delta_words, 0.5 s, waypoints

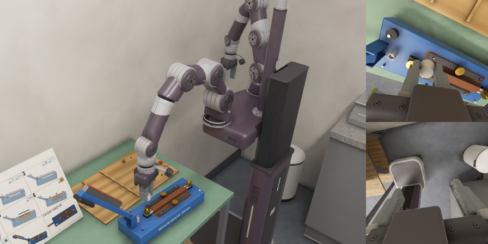R 286 874 1937, 0 100 0, 63 0 78, 94. L -91 996 1112, 1 100 1, 45 -1 89, 29. Base. Camera 1127, 2 51 86, 100 -5 0

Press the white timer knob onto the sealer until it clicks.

R tipaway 0 L right 2 down 4 near 102 tipnear 1 cw 2 close 28 B500500500
